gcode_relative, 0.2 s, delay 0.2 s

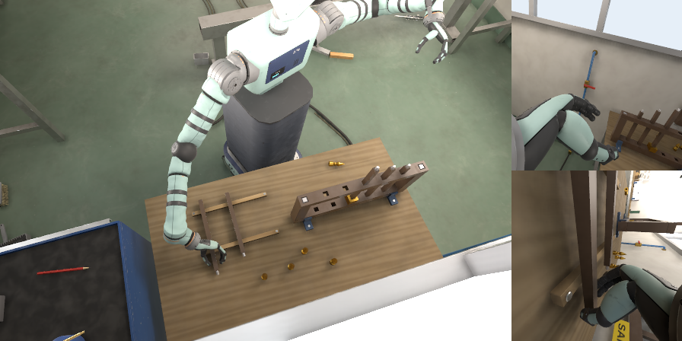R 486 -616 26, 67 -24 -71, 34 94 0, 31, tips 13 18 104, 17 61 105, 4 61 105. L 409 386 384, 22 -84 -50, -97 -26 0, 56, tips 13 -5 104, 18 -74 106, 4 -74 105. Base. Camera 710 -614 1224, -33 26 -91, 60 80 1

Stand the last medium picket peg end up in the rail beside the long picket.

T1 G91 G1 X0.0 Y0.0 Z0.0 A0.0 B0.0 C0.0 S16.6
T1 M100 (thumb) 0.0 5.0 -0.4
T1 M100 (index) 0.6 -5.7 -1.4
T1 M100 (middle) -0.1 -5.3 -2.4
T2 G91 G1 X0.0 Y0.0 Z0.0 A0.0 B0.0 C0.0 S56.1
